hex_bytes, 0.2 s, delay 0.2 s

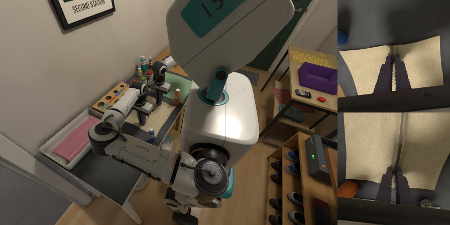R -30 712 704, 0 100 0, -88 0 47, 9. L -119 712 538, 0 100 1, -88 0 48, 7. Base. Camera 728, 4 75 66, 100 -5 0

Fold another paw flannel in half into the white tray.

7F580C71A800800800EF47F47F870F800800800F5C800800800
